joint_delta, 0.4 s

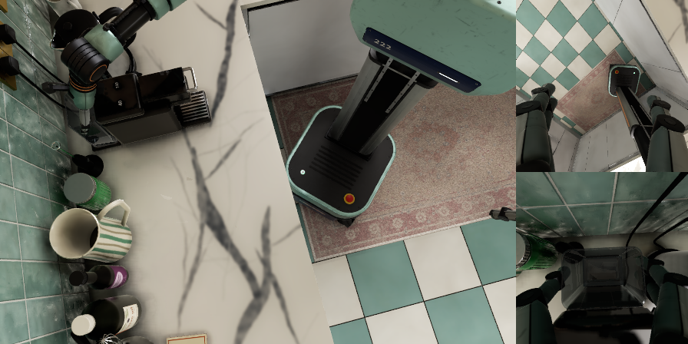R joints 9 58 78 41 -72 127, 506 -663 1041, 30 -32 -90, -71 -70 1, 94, tips 0 -55 146, 12 56 147, -12 56 147. L joints 13 121 139 -60 77 -48, 314 324 1294, 0 0 -100, 0 -100 0, 126, tips 0 75 145, 12 -74 147, -12 -74 147. Torso joints 871. Camera 612 -61 1996, -20 -13 -97, -51 86 -1

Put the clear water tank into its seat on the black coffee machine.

R501498498500500499505t500497500i500503500m500503500 L500502500501499499500
